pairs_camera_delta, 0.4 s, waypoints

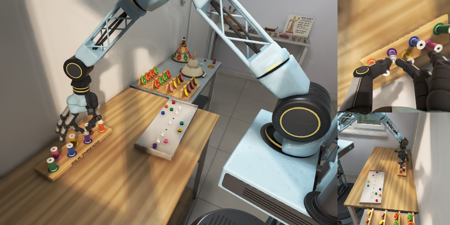R -357 66 927, -13 83 54, -83 20 -51, 9, tips 0 -18 175, 30 96 175, 0 14 178, -30 99 175. Camera 713, 6 -81 -58

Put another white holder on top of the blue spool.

position x=+0 y=-5 z=-4 grip=+8 thumb thumb_x=+0 thumb_y=-4 thumb_z=+0 index index_x=+0 index_y=+27 index_z=-17 middle middle_x=+0 middle_y=+4 middle_z=+0 ring ring_x=+0 ring_y=+24 ring_z=-17
